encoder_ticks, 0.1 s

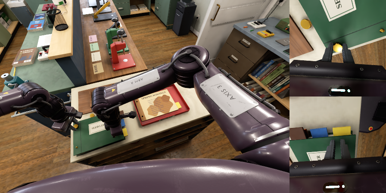R joints 87 -10 -112 87 -68 -2 84, 348 109 46, 0 0 -100, -97 -23 0, 13. L joints 95 70 -121 110 -64 -8 -156, 392 340 49, 1 0 -100, -97 24 -1, 23. Torso joints 820. Base. Head -6 55. Camera 127 -4 659, 57 -6 -82, -10 -100 0
3038,1939,772,3040,1271,2024,3001,13,3128,2846,667,3305,1321,1959,278,23,820,0,0,2048,1984,2675

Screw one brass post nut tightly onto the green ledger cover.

3035,1937,768,3038,1273,2022,3001,13,3128,2846,667,3304,1320,1959,273,36,819,0,0,2048,1984,2675
